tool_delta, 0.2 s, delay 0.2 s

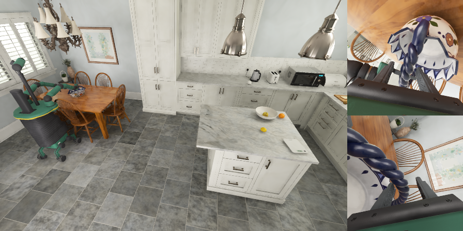R -1936 1317 2971, -24 23 94, 6 -97 25, 60. L -2015 1346 2855, 82 47 33, -50 33 80, 60. Base. Camera 1355, 0 57 82, 100 1 0

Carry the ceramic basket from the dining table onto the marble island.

R500500501500500500445 L500501500500500500440 B500500500
